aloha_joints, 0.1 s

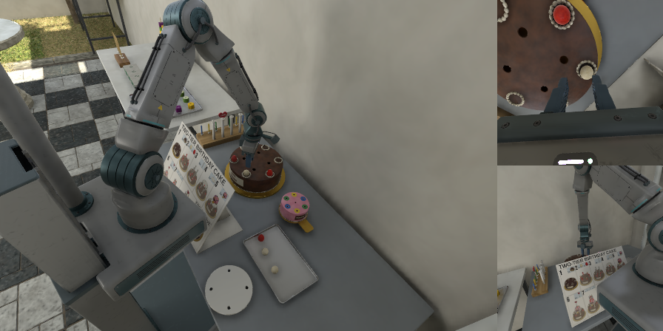R joints -22 42 -27 119 41 30 26, 494 0 163, -1 2 -100, -88 -47 0, 34. Torso joints 609. Base. Camera -86 -489 882, 54 46 -70, 69 -72 6
[-0.383, 0.731, -0.479, 2.072, 0.716, 0.523, 0.447, 0.31, 0.609, 0.000, 0.000, 0.000]

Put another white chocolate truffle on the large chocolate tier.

[-0.195, 0.722, -0.435, 2.104, 0.715, 0.498, 0.267, 0.34, 0.609, 0.000, 0.000, 0.000]
